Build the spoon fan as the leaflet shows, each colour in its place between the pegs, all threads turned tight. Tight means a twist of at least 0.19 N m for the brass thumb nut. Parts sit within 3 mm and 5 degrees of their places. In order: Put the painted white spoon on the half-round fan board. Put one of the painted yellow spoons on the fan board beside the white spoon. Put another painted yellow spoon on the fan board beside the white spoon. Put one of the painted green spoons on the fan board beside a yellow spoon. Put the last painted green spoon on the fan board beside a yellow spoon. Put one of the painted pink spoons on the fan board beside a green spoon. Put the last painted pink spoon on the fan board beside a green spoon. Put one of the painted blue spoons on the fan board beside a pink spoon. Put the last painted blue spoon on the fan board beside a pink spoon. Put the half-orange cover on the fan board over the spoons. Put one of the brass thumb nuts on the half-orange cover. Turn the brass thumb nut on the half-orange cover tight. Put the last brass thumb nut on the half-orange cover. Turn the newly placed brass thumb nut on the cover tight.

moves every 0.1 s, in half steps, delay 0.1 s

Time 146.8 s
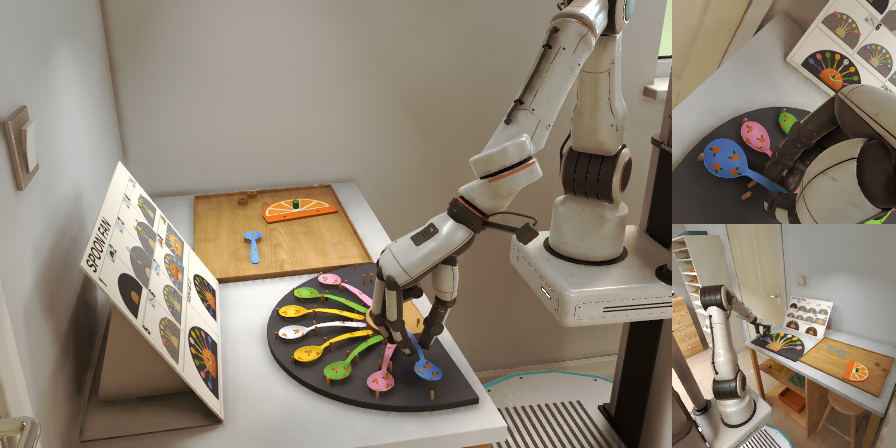C523 R532639469500600500402500480007t521552676i534580678m509581678r486560580l469559573e615526555

R505500507500504500500
R509504511500508500500
R507510509500506500500
R502514504
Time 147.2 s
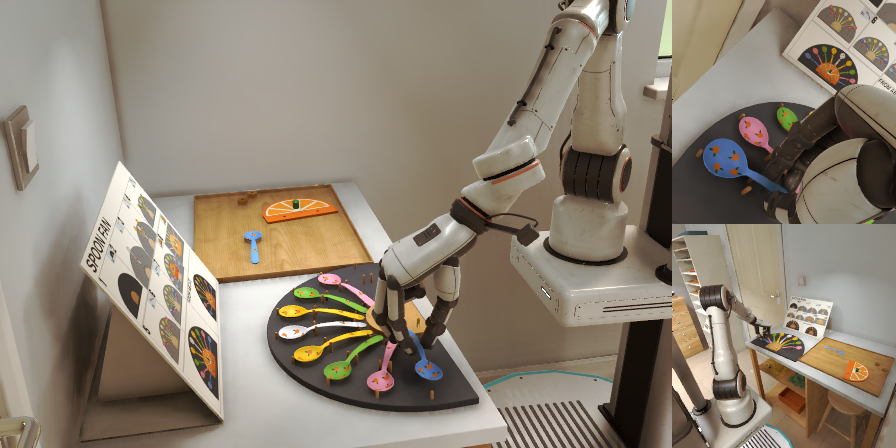C523 R533640470500600500401500484007t521552676i534580678m509581678r486560580l469559573e616526555

R502516502
R502514502
R502510502
R500508502
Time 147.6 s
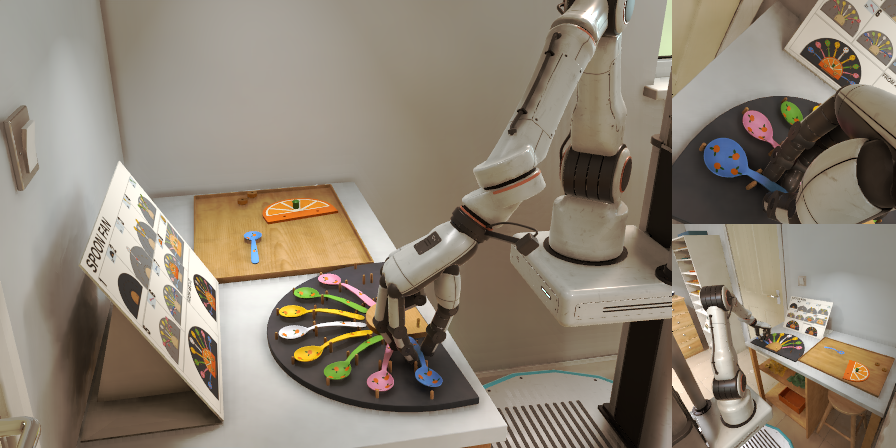C523 R533643470500600500401500484007t521552676i534580678m509581678r486560580l469559573e615526554

hold
hold
hold
Rt500505499i499497499m500497499
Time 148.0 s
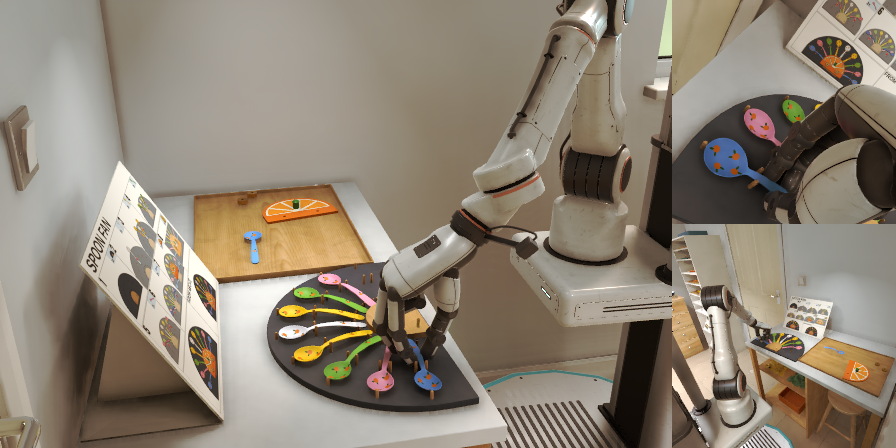C523 R533644470500600500401500484007t521552676i534580678m509581678r486560580l469559573e615526553

Rt499500500i500499500m500499500
Rt500499500i500501500m500501500
Rt500499500i500502500m500502500
Rt500498500i500503500m500503500
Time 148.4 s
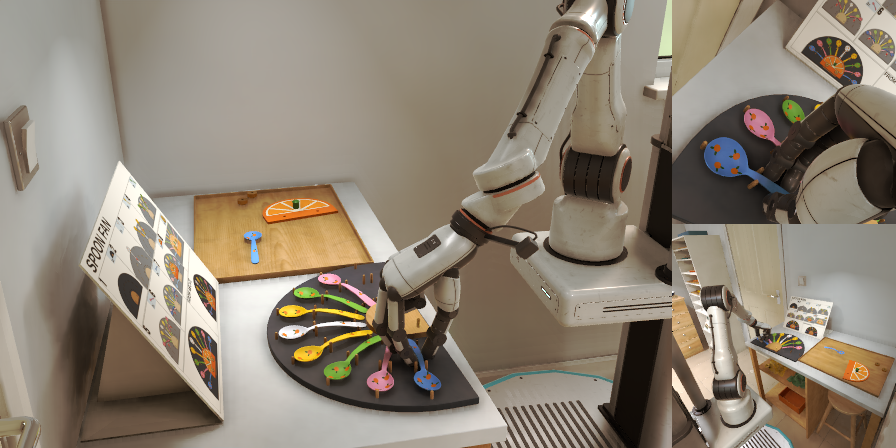C523 R533644470500600500401500484010t521550677i534581678m509582678r486560580l469559573e615526553

hold
Ri500502500r500499502l500499502
hold
R500494502r500498508l501498507
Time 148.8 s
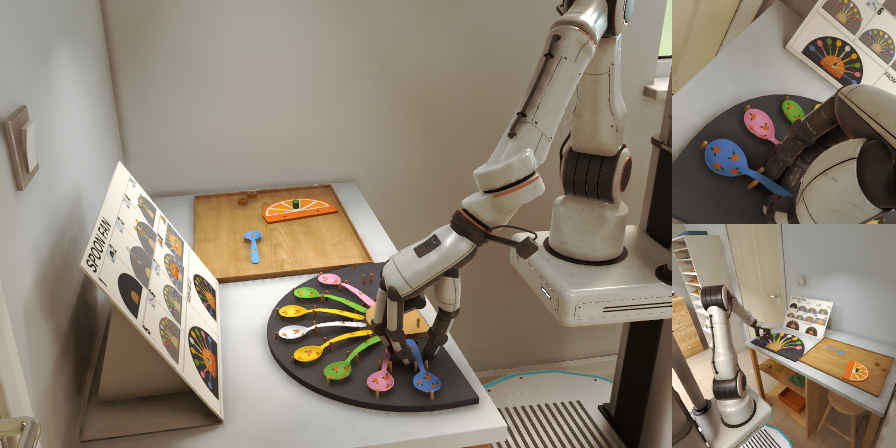C523 R533644470500600500401500484014t521549677i534584678m509584678r486560581l469558574e615526553

R500488502r500499506l501499505
R502480502r500499504
R502472502r500500503l500500502
R490464517t500498500i500502500m500502500l500500502
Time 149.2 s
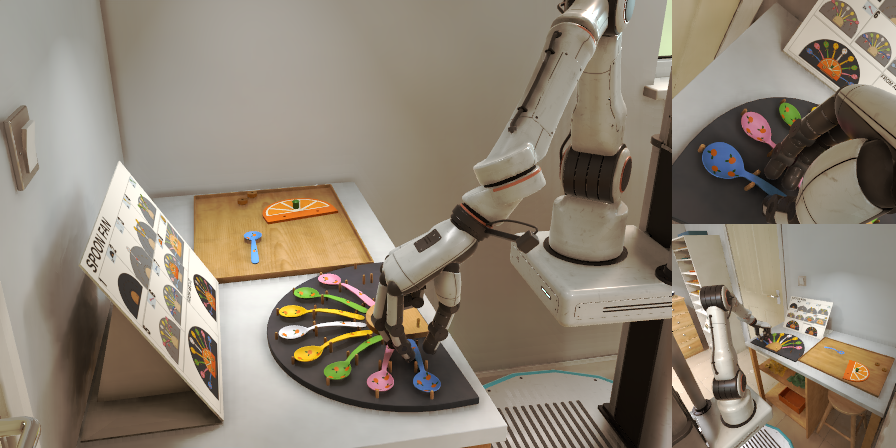C523 R533641470500600500401500484014t521549677i534584678m509584678r486558588l469557579e615526554

R469460544500502500500r500500503l500500502
R451466571r500500503l500500502
R442482584500502500500l500500502
R439494591500502500500r500499502
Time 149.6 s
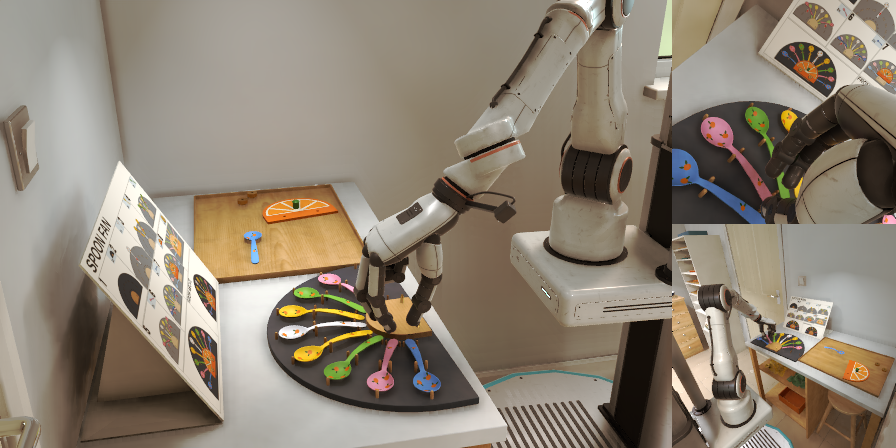C523 R525634481500600500401500485018t521547677i534586678m509586678r486558592l469557582e617524560

R437498593l501499501
R437498593500502500500l501499501
R437498593l501499501
R435496593500502502500
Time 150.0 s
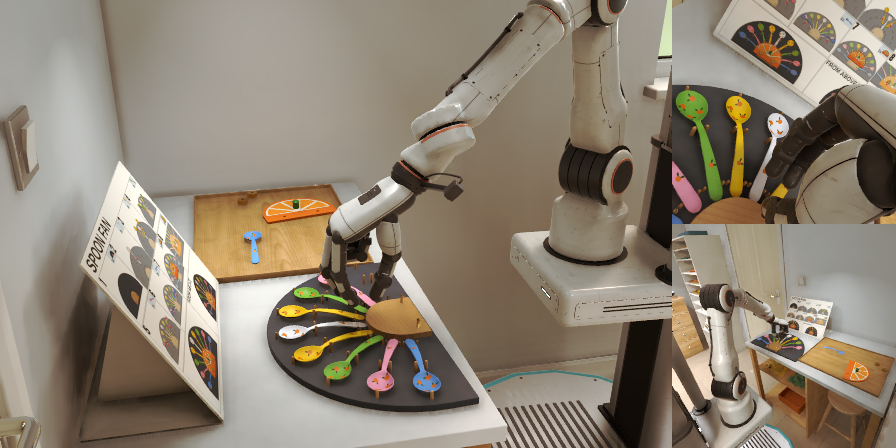C523 R511634500501600499401501486018t521547677i534586678m509586678r486557593l470556584e616523566

R437498593502504504500
R437498593
R436498595
R437498593500502502500
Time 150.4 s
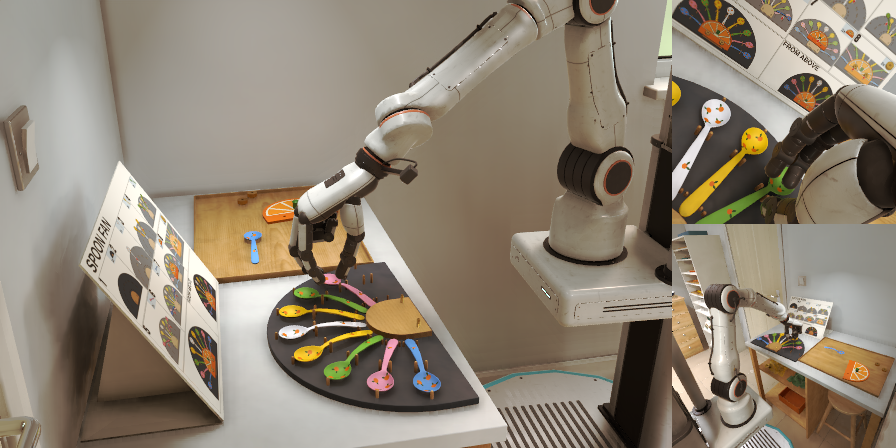C523 R497634520501600500401500487018t521547677i534586678m509586678r486557593l470556584e613524569

R438498595
R439498591500502502500
R437498593502504502500
R437498593
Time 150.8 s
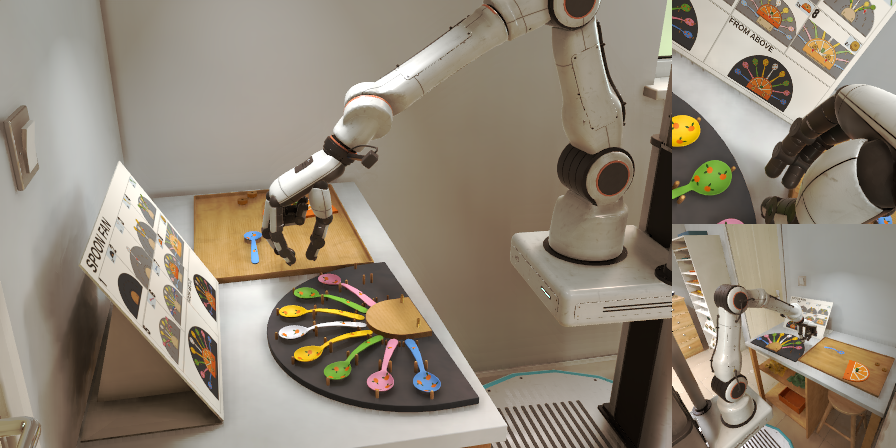C523 R482634539501600499401501488018t521547677i534586678m509586678r486557593l470556584e606525572

R439498591
R439500593500502502500
R438504595500504502500
R441510588
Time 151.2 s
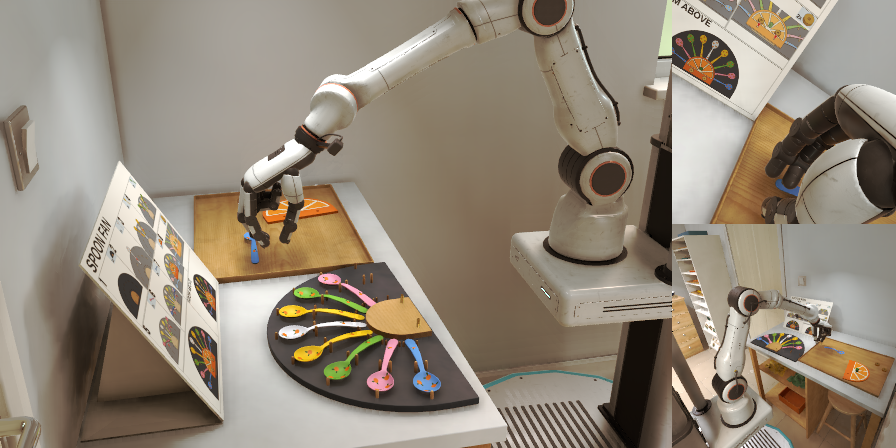C523 R468634559501600499401501489018t521547677i534586678m509586678r486557593l470556584e596529576

R448518579
R458524564
R471526544502502502500
R485520524
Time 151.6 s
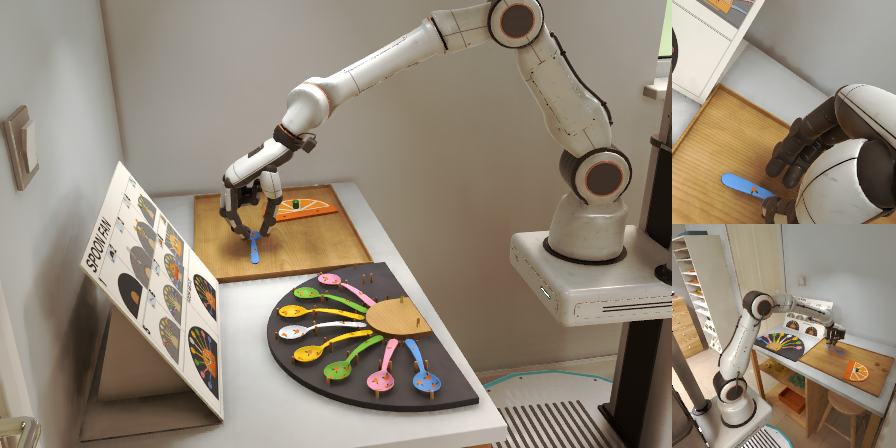C523 R457639575501600499400501490018t521547677i534586678m509586678r486557593l470556584e585534581

R497508506
hold
hold
hold
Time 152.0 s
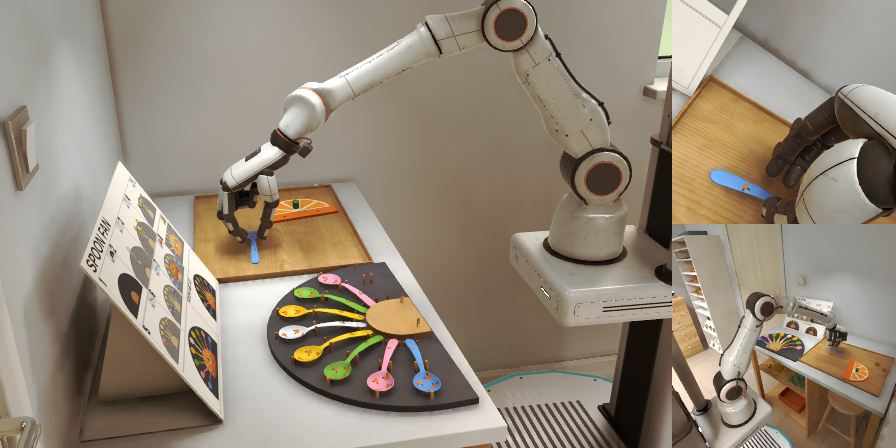C523 R455641577501600500400501491018t521547677i534586678m509586678r486557593l470556584e583536582

hold
hold
R502498498
hold
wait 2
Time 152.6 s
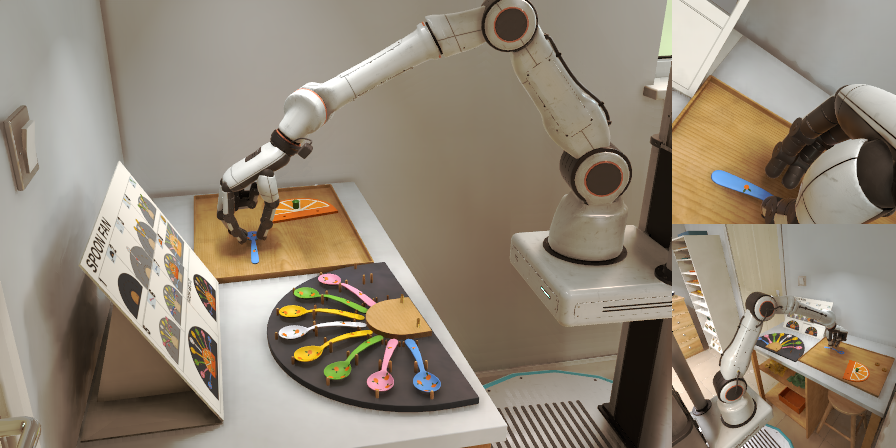C523 R455641577500600500400500491018t521547677i534586678m509586678r486557593l470556584e583536581

R504500499
R505502495
R507504493
R505506493
R504508498
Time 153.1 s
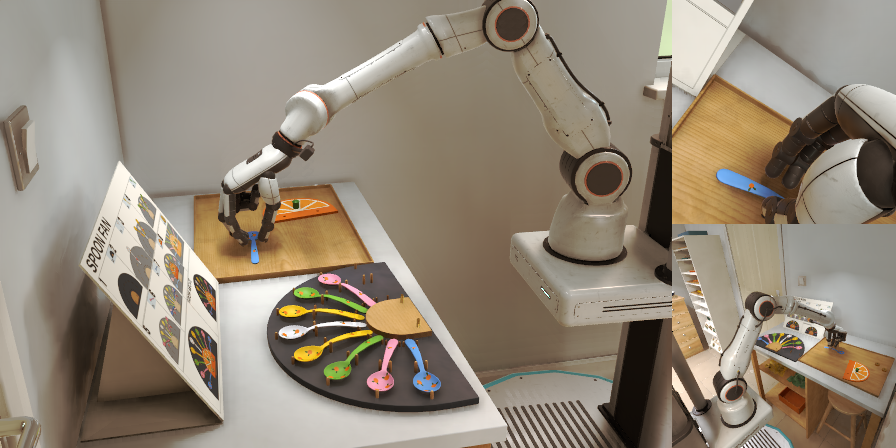C523 R456642576500600500400500491018t521547677i534586678m509586678r486557593l470556584e583536581

R502510500
R502510502
R502510500
R502510500
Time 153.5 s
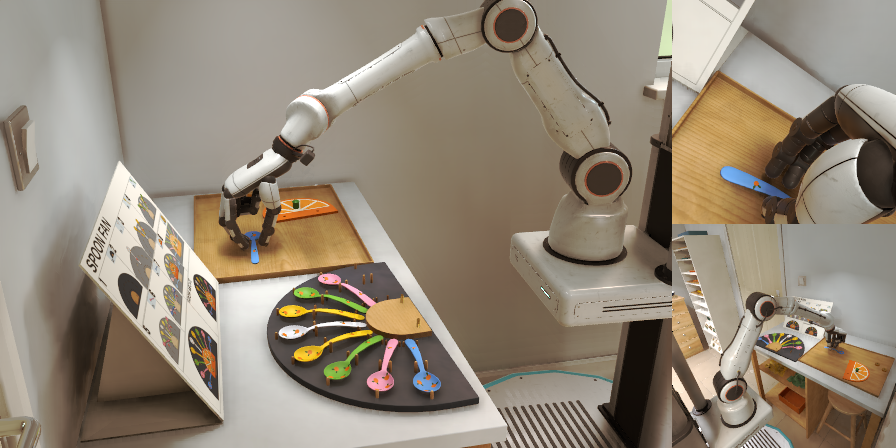C523 R456644575500600500400500491018t521547677i534586678m509586678r486557593l470556584e582536581

R502510500
R502508502
R502508502
R502498500
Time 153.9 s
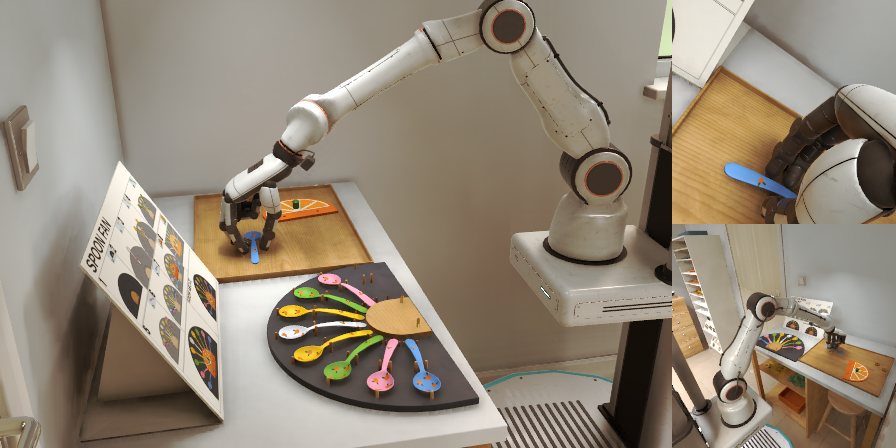C523 R456647575500600500400500491018t521547677i534586678m509586678r486557593l470556584e582537581

R502498500
hold
hold
Rt501499500
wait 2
R500498500
R500496500i500499500m500499500
R500496500t500505500i500494500m500494500
hold
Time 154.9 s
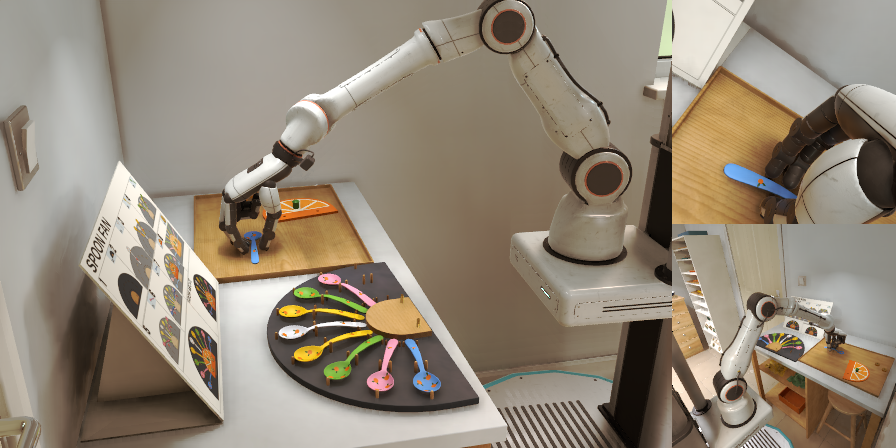C523 R456646575500600500400500491016t522547677i534584678m509584678r486557593l470556584e581537581

Rt499505500i500494500m500494500
Rt499505500i500494500m500494500
Rt500502499i500498499m500498499
Rt501506498i499498498m500498498r500500498l500500499
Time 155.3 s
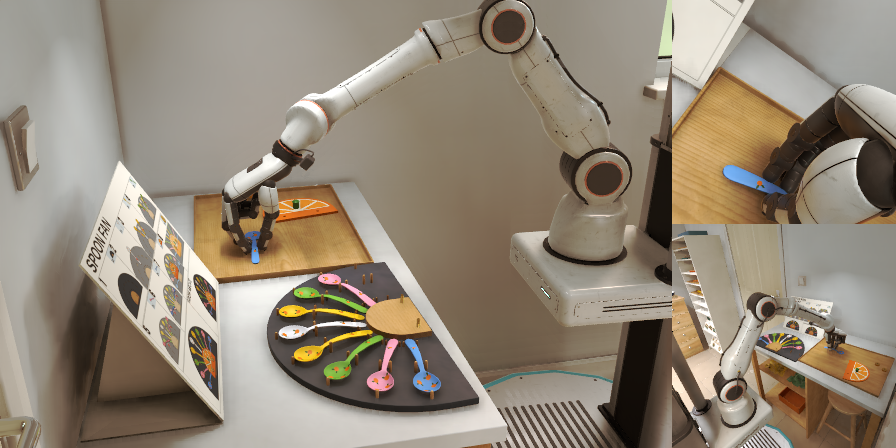C523 R456646575500600500400500491008t521550678i534579679m509579679r486557593l470556584e581537581

Rt501511496i499497498m499497497r500500496l501500496
Ri499496499r500500496
R500494500t501510497i499495498m500495498r500500496l501501496
R500488500i498494498m500495498r500500496l501501496
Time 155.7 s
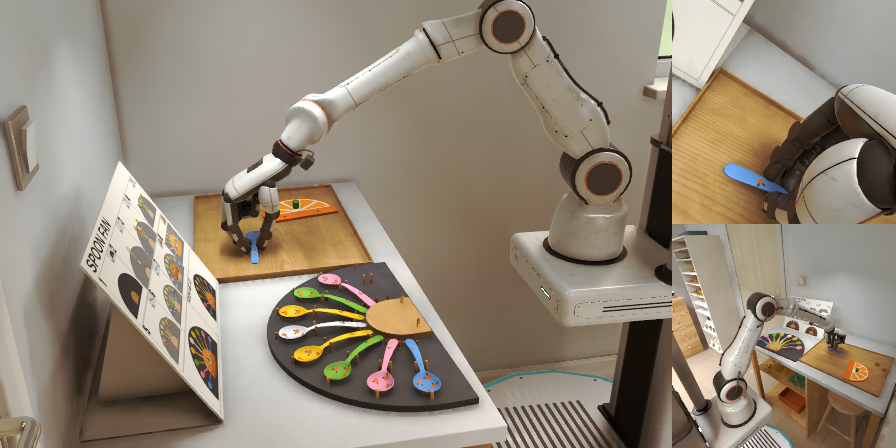C523 R456646575500600500400500491007t522552676i534580678m509580678r486557589l470556581e581537581

R502478502r500500496
R502472502i499494498r499501496l500501497
R515462490r499501496l500501497
R537454473500496500500
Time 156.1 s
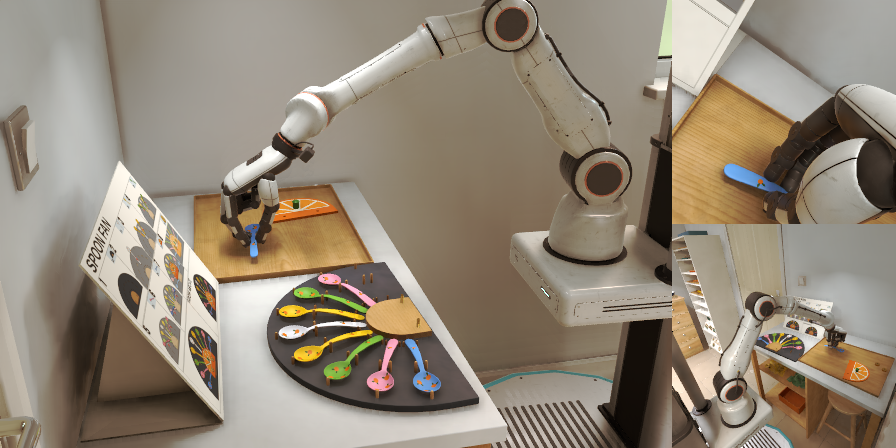C523 R456642575500600500400500491007t522552676i534580678m509580678r486557584l470557576e583536581

R561456456500494502500r500501497l500501497
R575474444500494500500
R585488437500492500500
R585494437500492498500r499502499l500501499
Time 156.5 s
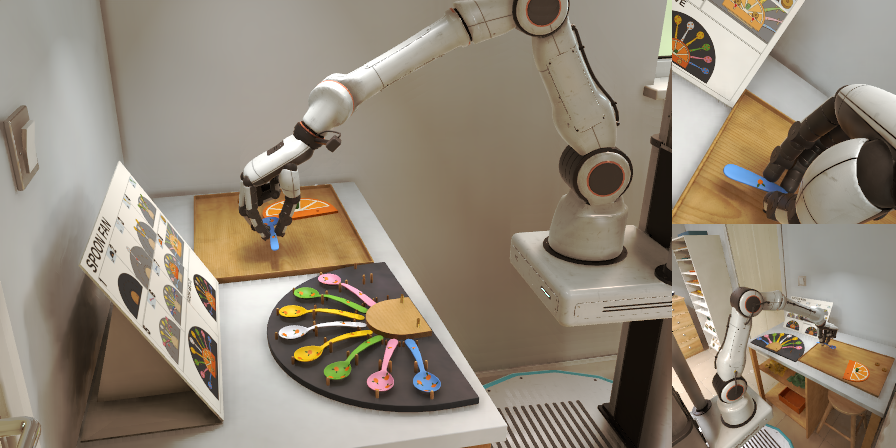C523 R470635565499600500401499487007t522552676i534580678m509580678r486558581l469559573e595529578

R587498436498494498500
R585500437498494498500
R588500434499492496500r500502499
R586498434499492496500
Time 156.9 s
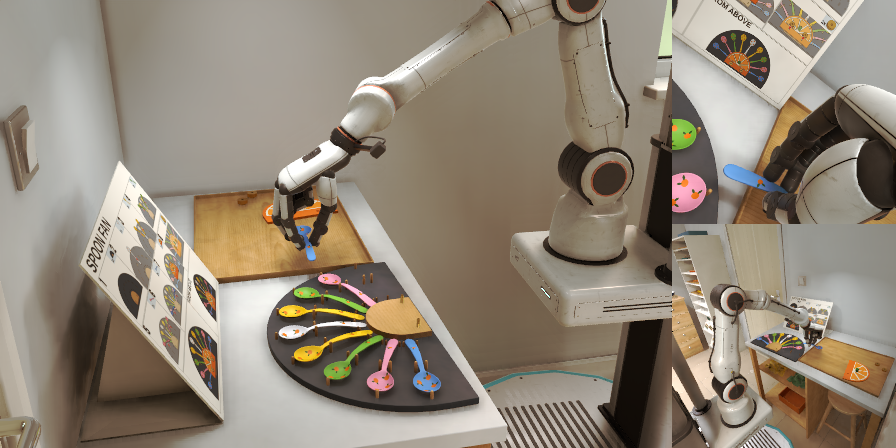C523 R488634551498600500402498482007t522552676i534580678m509580678r485560580l469560572e610524576

R584500435499492496500
R584502435500492498500
R581506439498494498500
R575510444498494496500
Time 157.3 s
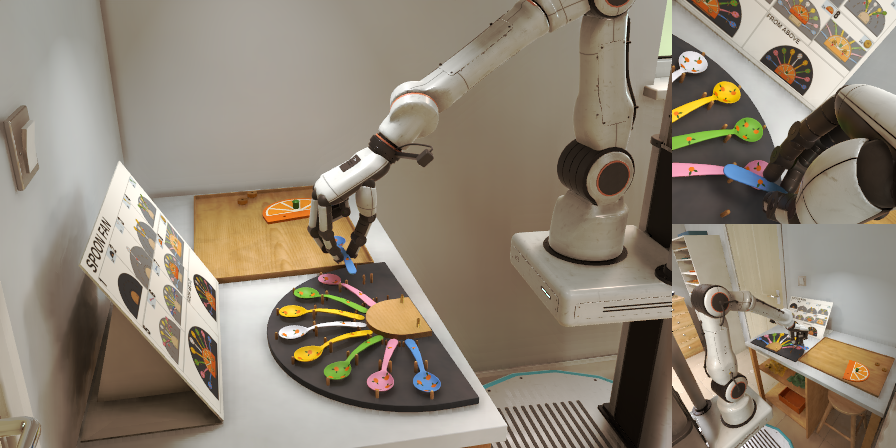C523 R507635538498600501403498477007t522552676i534580678m509580678r486561579l469560572e624521577

R559516456499494496500
R539522471
R522518483498498498500
R509508493498498498500
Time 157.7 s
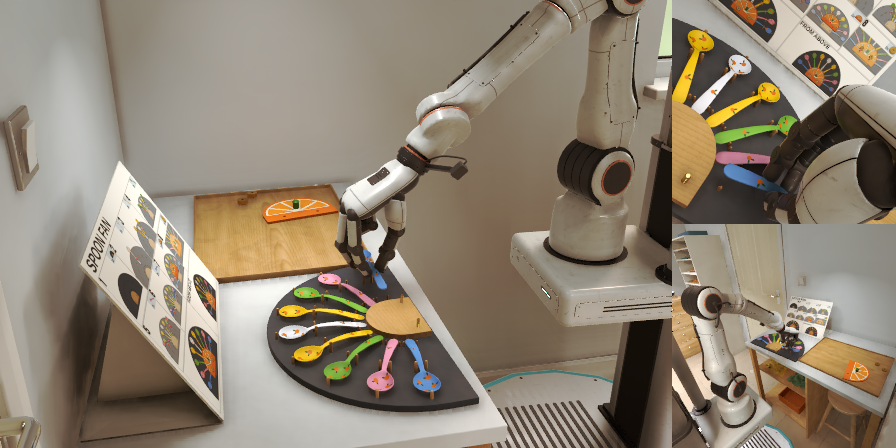C523 R518638530499600501403499474007t522552676i534580678m509580678r486561579l469560572e630521578

hold
hold
hold
hold
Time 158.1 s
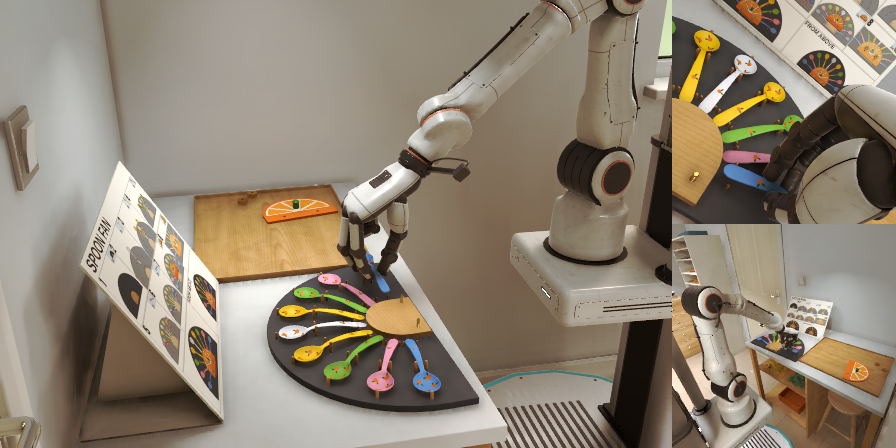C523 R519639529499600500404499473007t522552676i534580678m509580678r486561579l469560572e630521578

R500500502
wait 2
R500500502
R498502498500496500500
R496504497500492500500
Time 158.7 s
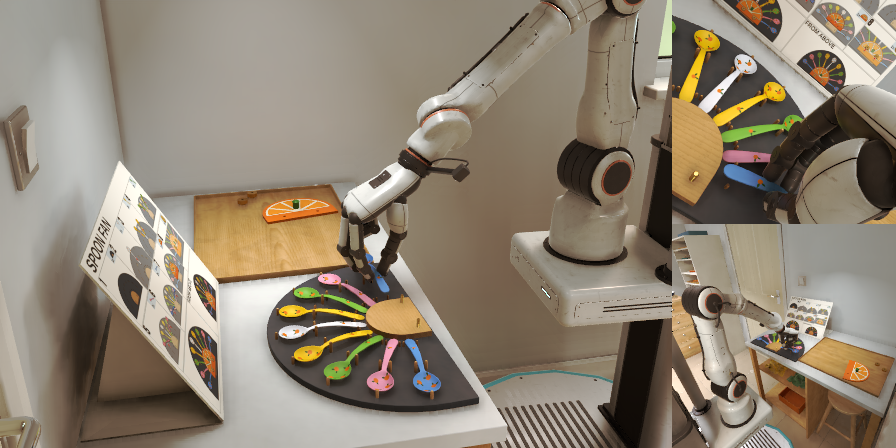C523 R518639529499600500404499473007t522552676i534580678m509580678r486561579l469560572e630521578

R496510499
R498514500
R500516502
R502514502
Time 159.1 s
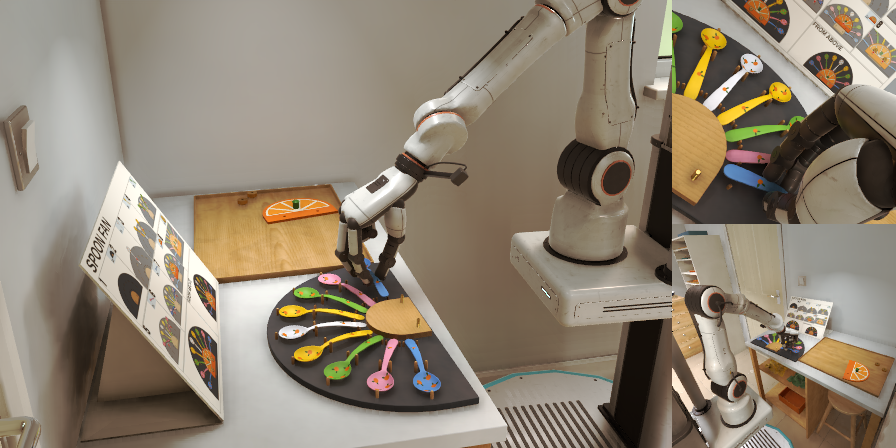C523 R518641528500600500405500470007t522552676i534580678m509580678r486561579l469560572e628521577

R502512502
R500508502
hold
hold
